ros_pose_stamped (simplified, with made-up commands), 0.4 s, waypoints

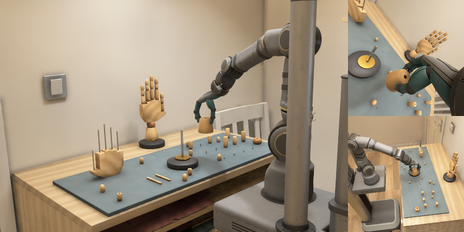R 449 -76 156, 0 0 -100, 99 14 0, 37, tips 13 14 104, 20 64 105, 5 64 105. Base. Camera -518 925 474, 73 -65 -21, -67 -75 -3
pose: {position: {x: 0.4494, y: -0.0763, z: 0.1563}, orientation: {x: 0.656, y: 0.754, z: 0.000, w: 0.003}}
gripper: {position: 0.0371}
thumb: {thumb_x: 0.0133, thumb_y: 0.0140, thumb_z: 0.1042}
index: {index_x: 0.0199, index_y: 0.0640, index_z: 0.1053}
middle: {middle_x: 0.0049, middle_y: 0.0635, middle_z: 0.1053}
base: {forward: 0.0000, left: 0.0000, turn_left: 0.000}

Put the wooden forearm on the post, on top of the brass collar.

pose: {position: {x: 0.4562, y: 0.0066, z: 0.2072}, orientation: {x: 0.678, y: 0.735, z: 0.002, w: -0.001}}
gripper: {position: 0.0223}
thumb: {thumb_x: 0.0149, thumb_y: 0.0345, thumb_z: 0.0995}
index: {index_x: 0.0191, index_y: 0.0531, index_z: 0.1033}
middle: {middle_x: 0.0053, middle_y: 0.0536, middle_z: 0.1024}
base: {forward: 0.0000, left: -0.0001, turn_left: 0.000}
